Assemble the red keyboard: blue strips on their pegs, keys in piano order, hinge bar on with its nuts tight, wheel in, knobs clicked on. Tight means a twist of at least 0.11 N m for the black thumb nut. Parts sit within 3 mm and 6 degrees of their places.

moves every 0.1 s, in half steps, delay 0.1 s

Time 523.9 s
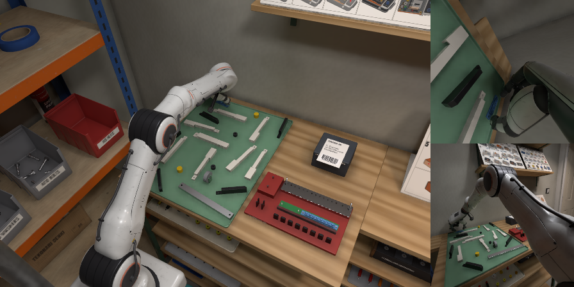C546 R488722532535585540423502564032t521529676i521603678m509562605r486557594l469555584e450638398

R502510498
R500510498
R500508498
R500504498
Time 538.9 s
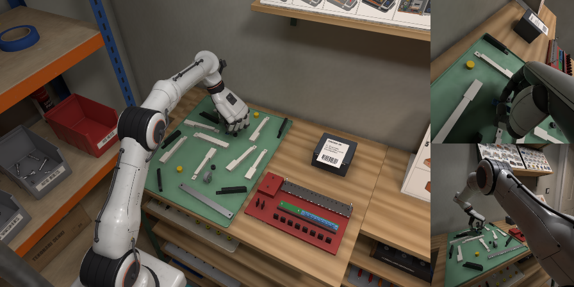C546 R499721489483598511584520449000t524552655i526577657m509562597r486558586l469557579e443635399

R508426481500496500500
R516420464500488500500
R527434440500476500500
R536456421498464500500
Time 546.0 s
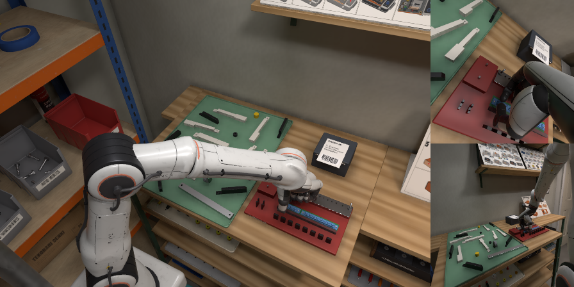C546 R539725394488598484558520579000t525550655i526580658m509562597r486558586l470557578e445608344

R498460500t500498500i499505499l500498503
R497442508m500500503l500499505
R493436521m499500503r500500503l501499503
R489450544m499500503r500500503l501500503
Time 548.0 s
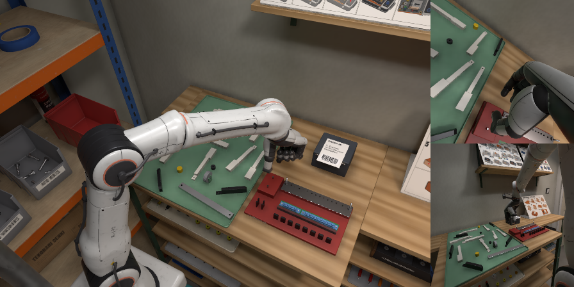C546 R532710424488598484558520579053t524518676i520624679m509562605r486557594l470555584e443608351

Rt497468500
Rt497486497i501508498
Rt497495499
hold
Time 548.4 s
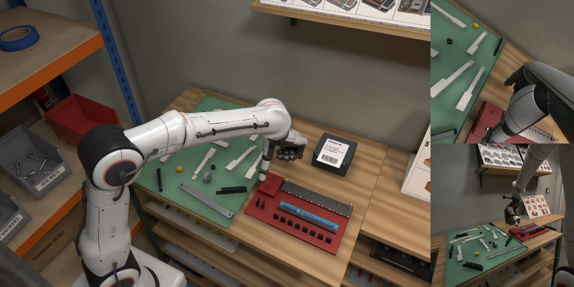C546 R532710424488598484558520579098t522486676i521647677m509562605r486557594l470555584e443608351

hold
R491482509t500506501i500495501
R481468523502496500500t500511502i500490502
R466468549504484498500t500515501i500486501
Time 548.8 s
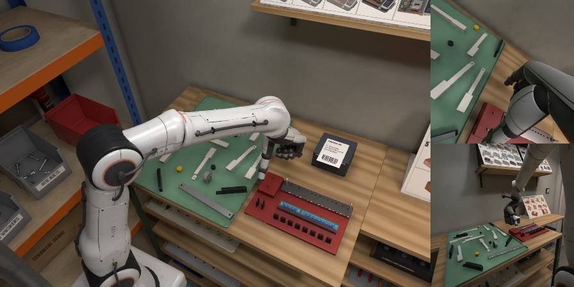C546 R531706426489598484557520580091t521490676i521642678m509562605r486557594l470555584e441608350

R450478571504472498500t500513500i500486500
R442486582506462497500t500510500i500489500
R438492586508456497500t500504500i500495500
R438496584508452499500t500501500
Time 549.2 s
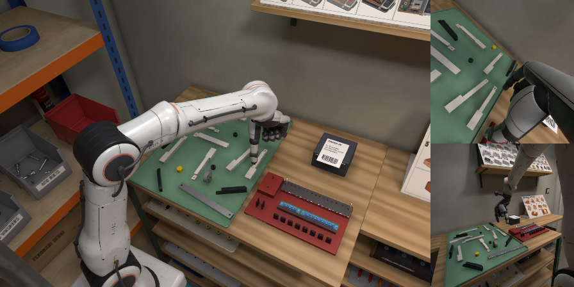C546 R519703444496599485533515593069t521504677i521628678m509562605r486557594l470555584e441608354

R440498584510452501500t500508500i500491500m500500498r500500499l500500499
R440498584512452500500t500501500i500498500m499500500r500501500l500500501
R440498584512452500500t500504500i500495500m500499500l501500500
R442498584510452503500t500499500i500503500m500500501r500500501l501500501
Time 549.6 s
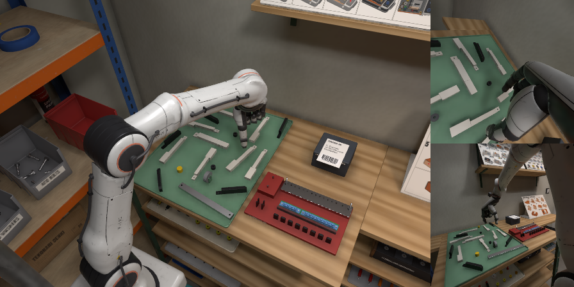C546 R505703466502600491492509599063t521508677i521623678m509562605r486558594l470555585e444611362

R442498584510452503500i500502500
R442498584511452505500
R442498584511452505500
R444502584511452505500
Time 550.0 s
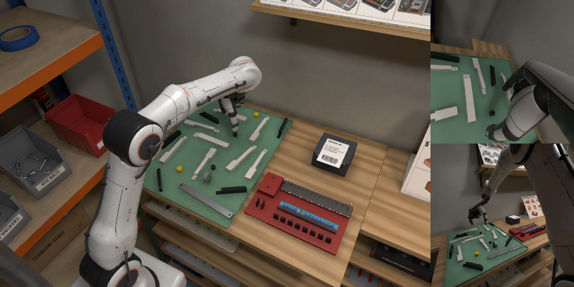C546 R494703483502600497460504592064t521508677i521625678m509562605r486557594l470555585e449619375

R442504584509452507500
R444514584509454507500
R449528579509458507500
R459548562507470505500
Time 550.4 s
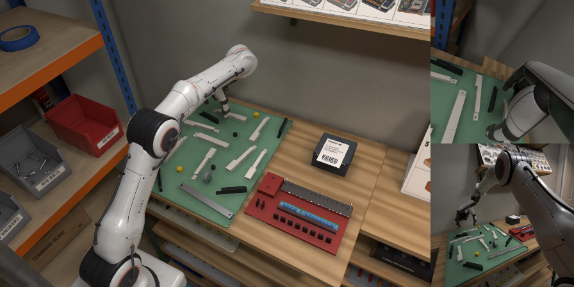C546 R481706502499600502431497572064t521508677i521625678m509562605r486557594l470555585e454634392

R469564544504482503500
R485558522
R497542506
R502520498
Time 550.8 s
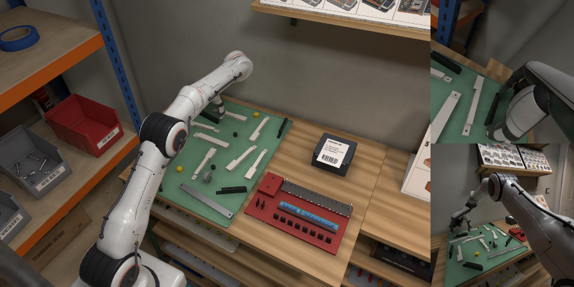C546 R477718508497600503425495566064t521508677i521625678m509562605r486557594l470555585e456642398

hold
hold
hold
R499506496498500500500
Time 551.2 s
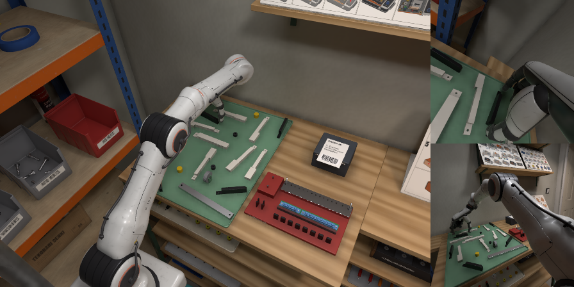C546 R477719508497600504426495567064t521508677i521625678m509562605r486557594l470555585e456642398

R499514496
R498518496
R500514498
R500508498
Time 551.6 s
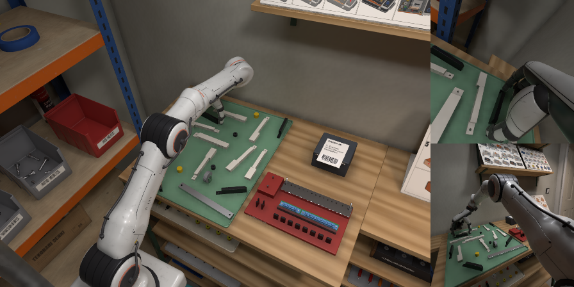C546 R477723508496600503425495567064t521508677i521625678m509562605r486557594l470555585e456643399

hold
hold
hold
Rt500504500i500494500
Rt500510500i500489500
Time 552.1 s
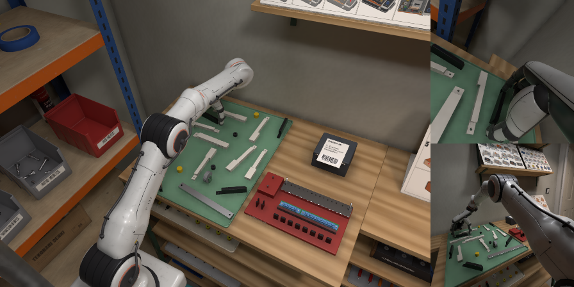C546 R477723508497600503425496567063t521508677i521624678m509562605r486557594l470555585e456643399

Rt500511500i500489500
Rt500508500i500495500
Rt500500499r500500499l500500499
Rt501504500i501493500m500500497r500500497l500501497
Rt501508500i501489500m500499495r500500496l501500496
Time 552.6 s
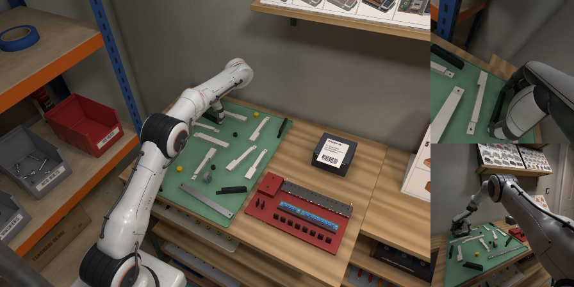C546 R477723508497600503426496567055t521513676i521617678m509562605r486557593l470555584e456643399

Ri501491500r500500496l501501496
Rt500512499i500490499m500500495r500500496l501501496
Rm500500495r500500496l501501496
Rr500501496
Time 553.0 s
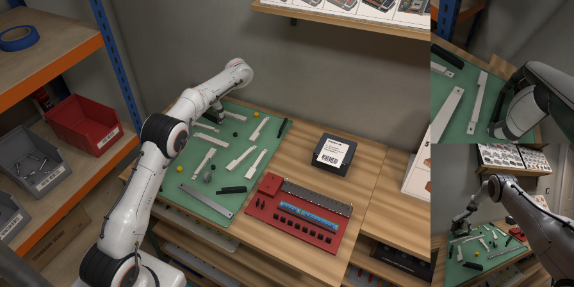C546 R477723508497600503426496567054t521514677i521616678m509562598r486557588l470557579e456643399

Rm500500496r500501496l500501497
Rm500500496r500501496l500501497
R500484498
R500462498m500501496r499501496l500501497
